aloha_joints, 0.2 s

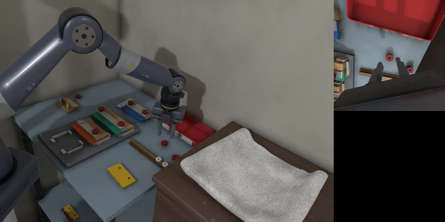R joints 54 57 59 0 64 -51, 401 -468 57, 0 0 -100, -5 -100 0, 38. Torso joints 531. Camera -380 -543 652, 84 9 -53, 17 -98 10
[0.944, 1.003, 1.028, 0.004, 1.111, -0.892, 0.35, 0.531]

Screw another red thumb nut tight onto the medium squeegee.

[0.944, 1.010, 1.030, 0.004, 1.102, -0.893, 0.35, 0.531]
